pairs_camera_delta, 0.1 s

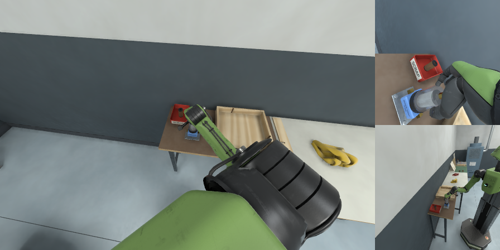R 28 -18 726, 25 48 84, -38 -75 54, 33, tips 9 14 124, 19 79 125, 6 45 63, -10 43 56. Head -34 54. Camera 1582, 0 -58 -81

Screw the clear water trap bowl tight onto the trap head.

position x=+6 y=-7 z=-7 rotation rx=+0.0 ry=+0.8 rz=+0.4 grip=+4 thumb thumb_x=-7 thumb_y=-3 thumb_z=-1 index index_x=+0 index_y=+3 index_z=+0 middle middle_x=+0 middle_y=+0 middle_z=+0 ring ring_x=+0 ring_y=+0 ring_z=+0
